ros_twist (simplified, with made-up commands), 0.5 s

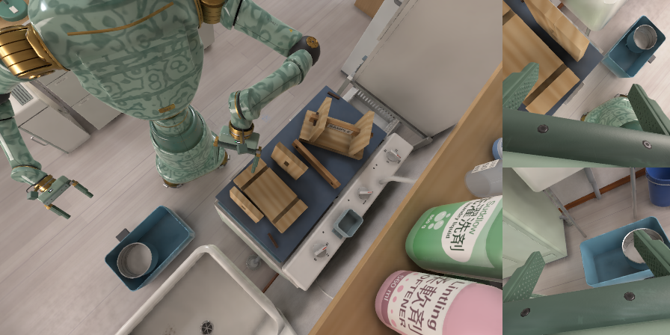R 267 -483 756, 76 34 -55, 28 -94 -19, 110. L 468 119 1052, 38 -32 -87, -64 -77 0, 110. Base. Camera 672 12 1776, -23 20 -95, 45 89 7

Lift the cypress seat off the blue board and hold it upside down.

right_twist: {linear: {x: 0.061, y: 0.092, z: 0.105}, angular: {x: 0.38, y: 0.28, z: 0.18}}
right_gripper: {position: 0.070}
left_twist: {linear: {x: -0.003, y: 0.046, z: -0.067}, angular: {x: 0.10, y: 0.08, z: -0.43}}
left_gripper: {position: 0.052}
cmd_vel: {linear: {x: 0.000, y: 0.000}, angular: {z: 0.000}}
